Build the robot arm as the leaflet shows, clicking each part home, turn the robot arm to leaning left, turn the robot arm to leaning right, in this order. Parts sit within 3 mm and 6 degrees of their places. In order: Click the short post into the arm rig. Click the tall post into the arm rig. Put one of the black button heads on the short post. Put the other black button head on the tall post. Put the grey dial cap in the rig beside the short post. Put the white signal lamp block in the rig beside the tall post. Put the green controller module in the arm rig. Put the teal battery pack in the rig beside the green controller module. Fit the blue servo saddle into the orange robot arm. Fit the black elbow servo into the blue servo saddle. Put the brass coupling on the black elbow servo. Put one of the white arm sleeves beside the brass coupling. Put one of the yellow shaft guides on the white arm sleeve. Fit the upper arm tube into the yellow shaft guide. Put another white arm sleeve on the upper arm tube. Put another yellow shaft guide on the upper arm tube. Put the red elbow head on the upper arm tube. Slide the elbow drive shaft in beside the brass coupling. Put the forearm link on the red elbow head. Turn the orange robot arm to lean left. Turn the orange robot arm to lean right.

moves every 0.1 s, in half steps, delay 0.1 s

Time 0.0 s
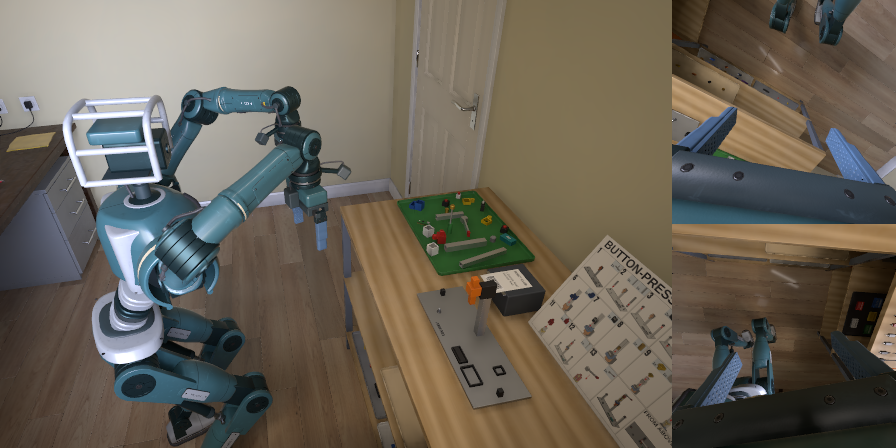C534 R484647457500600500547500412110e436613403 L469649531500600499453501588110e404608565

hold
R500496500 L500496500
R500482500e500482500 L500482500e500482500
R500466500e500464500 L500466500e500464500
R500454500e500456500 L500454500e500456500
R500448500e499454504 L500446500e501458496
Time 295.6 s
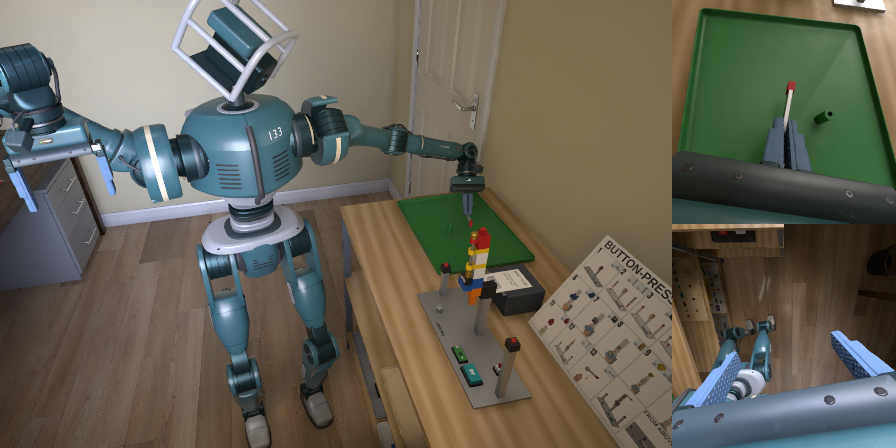C534 R388596416500600500408500462110e339563468 L608714576496577436400498505004e543648589

L461436464499500503500
L454422456497500508500
L452416453492502518500
L452414451490504528500e487478516
L451414449488504533500
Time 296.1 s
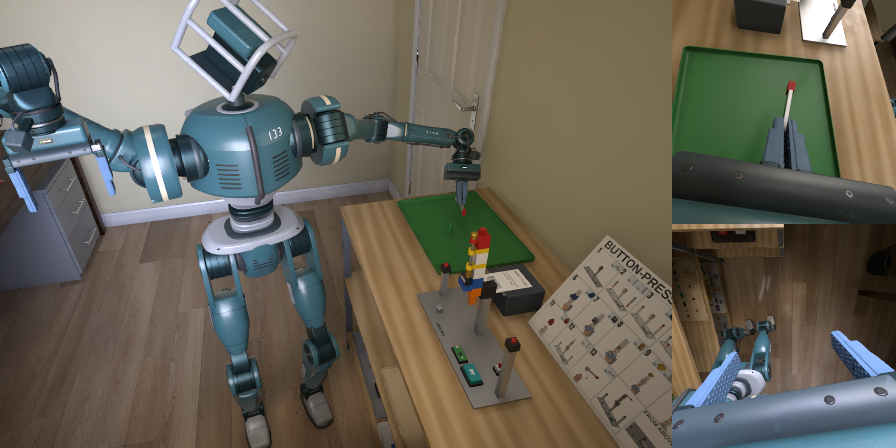C534 R388596416500600500408500462110e339563468 L598696566489575434401490505004e531643600

L450412447488504535500
L454412446488504535500e508460510
L460414441490504532500e516456507
L466414434490504532500e519472499
L473418429488504535500
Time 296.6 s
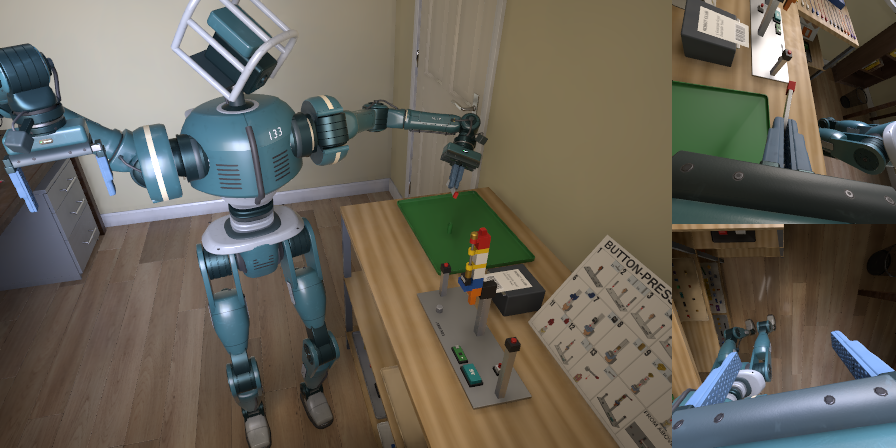C534 R388596416500600500408500462110e339563468 L586672550465561429409460511004e531634603

L481424423490504534500
L486426419490504532500
L489426416490502532500
L492430417491502532500
L494430416491504532500e543494467
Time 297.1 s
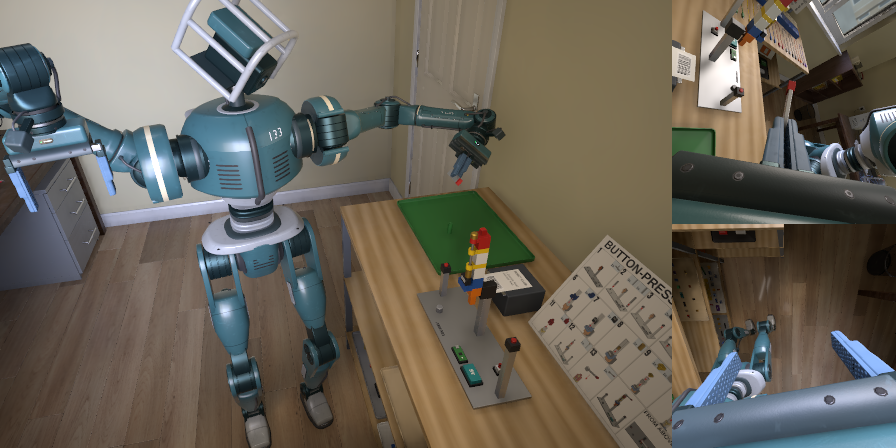C534 R388596416500600500408500462110e339563468 L581649526445538425428433519004e543629597

L494432416492504534500e540494466
L494436412492502534500e539492464
L494442407492502534500e542492459
L495456405491502532500
L497470398493502531500
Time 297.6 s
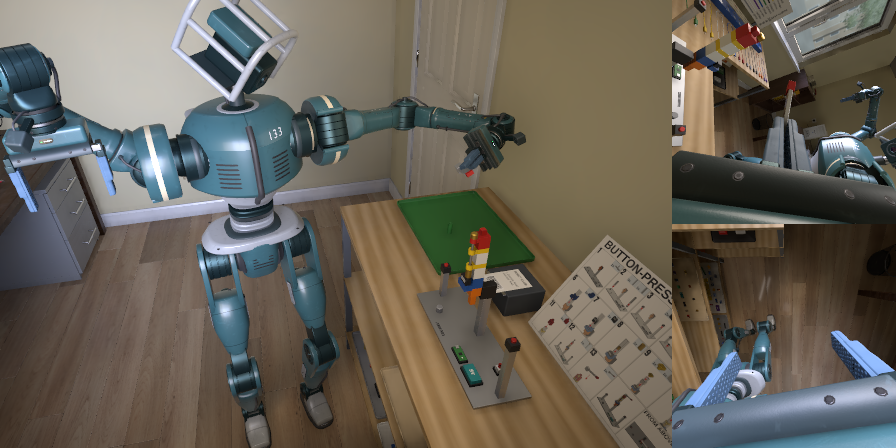C534 R388596416500600500408500462110e339563468 L580633501434513426453416527004e555627585

L497486398493502531500
L498498395493502531500
L499506399493502531500
L498510397495502530500
L499512399496500528500
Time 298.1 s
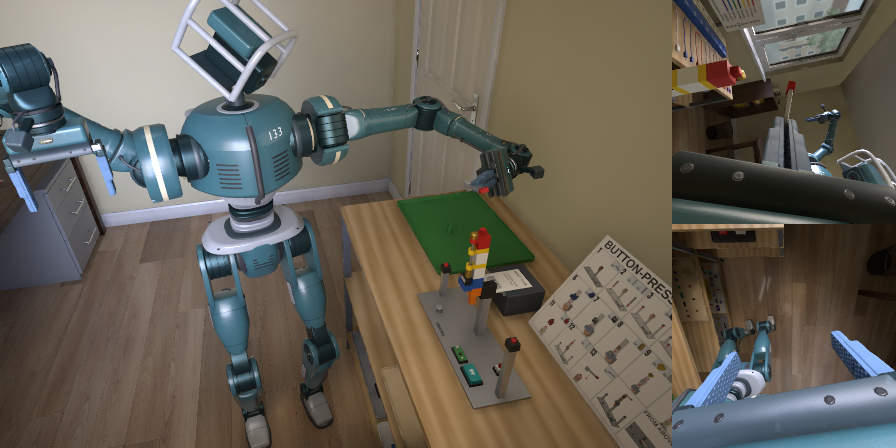C534 R388596416500600500408500462110e339563468 L579632472432489428480408533004e568619565

L499512403495500526500
L499510420496500517500
L500506442
L499502472
L499502492500500500500
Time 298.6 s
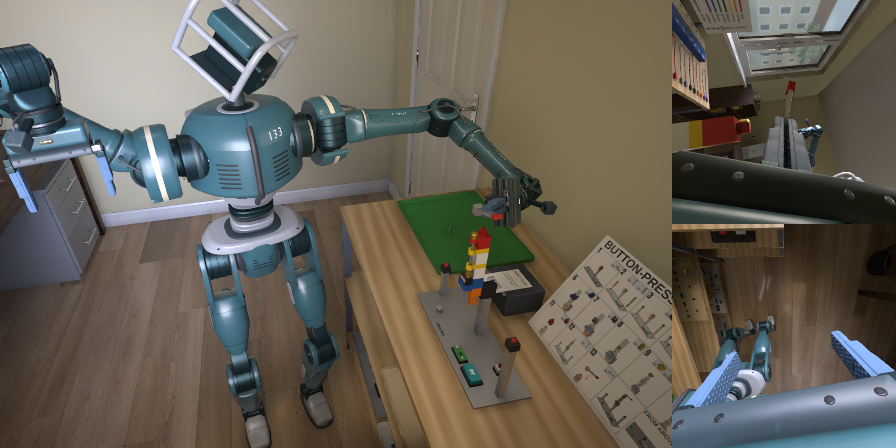C534 R388596416500600500408500462110e339563468 L579634454434479428492407535004e573616547

hold
hold
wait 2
L501498502
hold
L501498502
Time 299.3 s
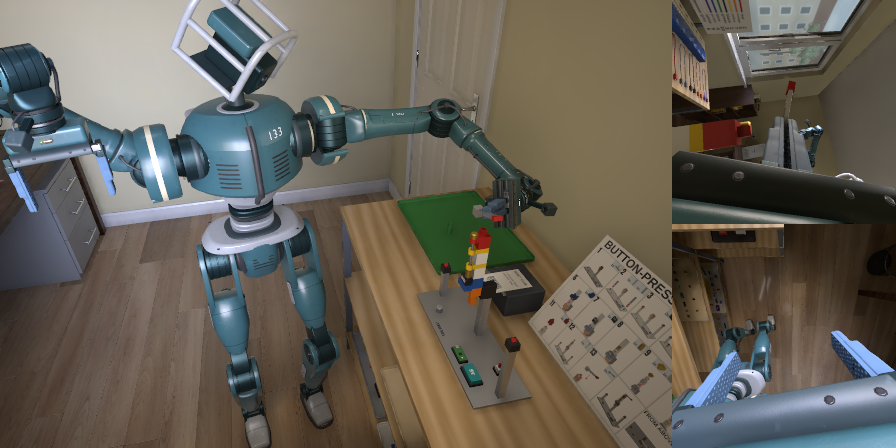C534 R388596416500600500408500462110e339563468 L579634454434478428492407535004e573616547

hold
hold
hold
L501502487500498500500
L505504474
L506504467500498500500
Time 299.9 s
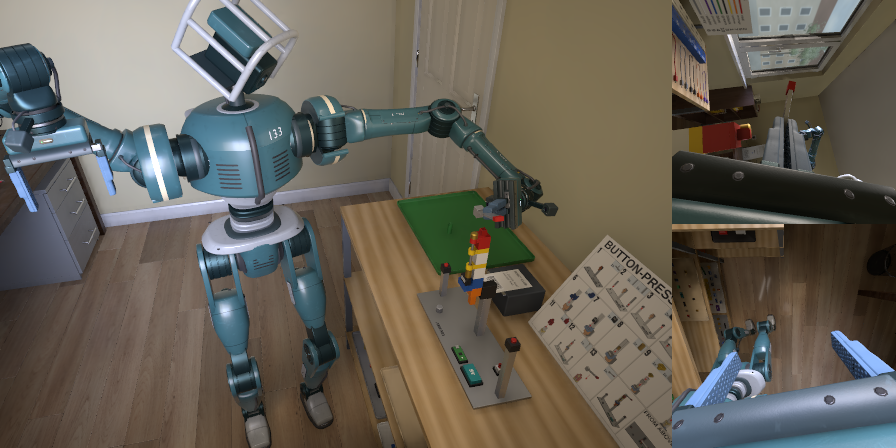C534 R388596416500600500408500462110e339563468 L580634452434478428492407535004e573616546

L504504468502496499500
L504508472
L504510479501498502500
L502510488
L500506496500498500500
